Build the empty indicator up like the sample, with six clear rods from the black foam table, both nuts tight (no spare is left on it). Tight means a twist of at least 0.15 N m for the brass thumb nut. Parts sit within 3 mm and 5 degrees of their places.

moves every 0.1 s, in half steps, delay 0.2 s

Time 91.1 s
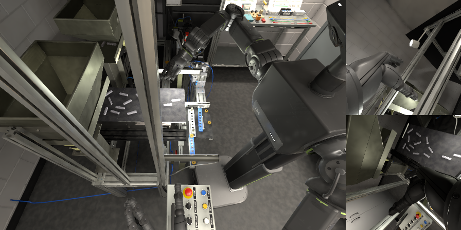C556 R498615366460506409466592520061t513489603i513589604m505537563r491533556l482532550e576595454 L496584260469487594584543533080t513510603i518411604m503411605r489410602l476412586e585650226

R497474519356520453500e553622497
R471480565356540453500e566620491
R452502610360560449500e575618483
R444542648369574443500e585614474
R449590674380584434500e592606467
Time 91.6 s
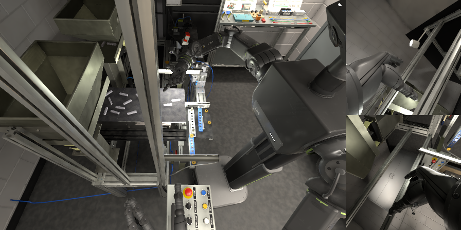C556 R495609372440448439490581442061t513489603i513589604m505537563r491533556l482532550e586619454 L496584260469487594584543533080t513510603i518411604m503411605r489410602l476412586e585650226

R467642686391588425500
R493688681403588416500e599584453
R528720662413582409500e600574448
R563740632421574403500e598562445
R595742594428560403500e595552444
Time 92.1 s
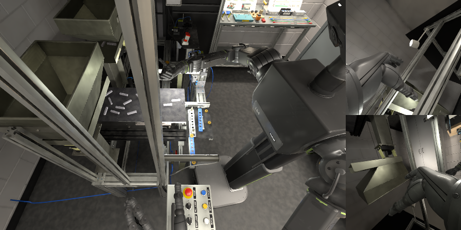C556 R488642413405481527469527409061t513489603i513589604m505537563r491533556l482532550e605637446 L496584260469487594584544533080t513510603i518411604m503411605r489410602l476412586e585650226

R619730558431550406500e588542442
R630708524434538413500e583532445
R634680499437528420500e575524446
R628648479442520431500e566518450
R617618469449514442500e555514457
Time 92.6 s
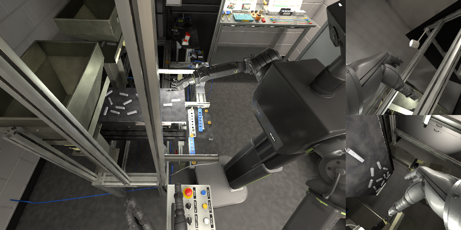C556 R509683423425547546454512412061t513489603i513589604m505537563r491533556l482532550e623645435 L496584260469487594584543533080t513510603i518411604m503411605r489410602l476412586e585650226

R600588465456510454500e545510463
R582564467465506465500e536506472
R559542475474504474500e525502478
R537524484483502486500
R520512491
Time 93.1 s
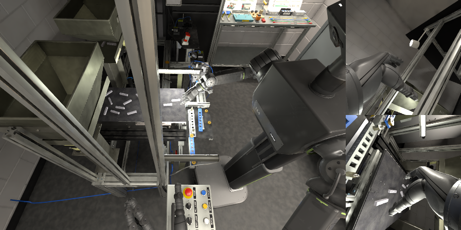C556 R529702417448579532449502414061t513489603i513589604m505537563r491533556l482532550e633647428 L496584260469487594584543533080t513510603i518411604m503411605r489410602l476412586e585650226

hold
R504500498499500498500
hold
hold
R492498501500502500500t500501500i500499500
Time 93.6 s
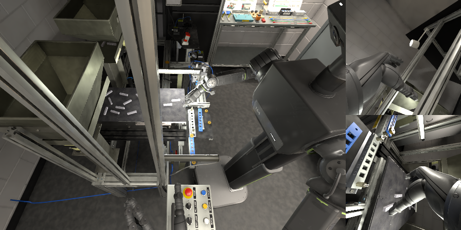C556 R531704416451582529449500414061t513489603i513589604m505537563r491533556l482532550e634647427 L496584260469487594584543533080t513510603i518411604m503411605r489410602l476412586e585650227

R478500505501504502500t500506501i500494501
R458500509501506502500t500512501i500489501
R438500514503506503500t500515501i500485501
R414500518504510505500t500513500i500486500
R394500522505512507500t500512500i500487500e413554490
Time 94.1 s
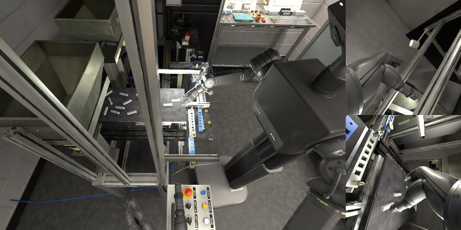C556 R524704417451581532447500415040t513503605i513575605m505537563r491533556l482532550e629650427 L496584260469487594584543533080t513510603i518411604m503411605r489410602l476412586e585650226

R380500525505514507500t500513500i500488500e398558485
R372500527505514507500t500512500i500488500e388552483
R370502526505514507500t500509500i500495500e380546480
R368504527505516507500t500502500i500495500
R368508527506516508500t500503500
